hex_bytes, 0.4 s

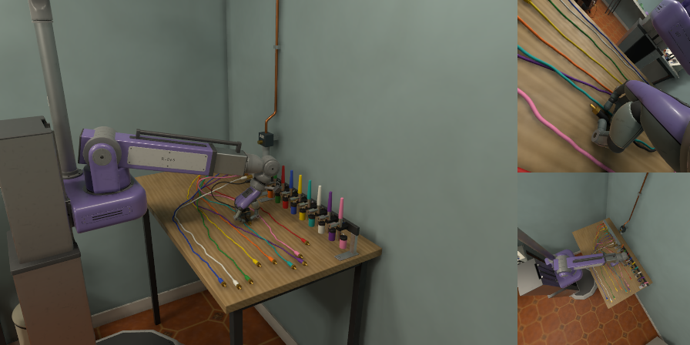R -41 739 1377, 6 99 10, -89 10 -44, 6, tips 17 30 104, 18 66 105, 6 36 87, -9 31 78, -18 32 70. Base. Camera 742, 0 36 93, 100 0 0

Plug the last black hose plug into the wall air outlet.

80980583C800800800F028008008007FA7FC810800800800800800800800800800800800800
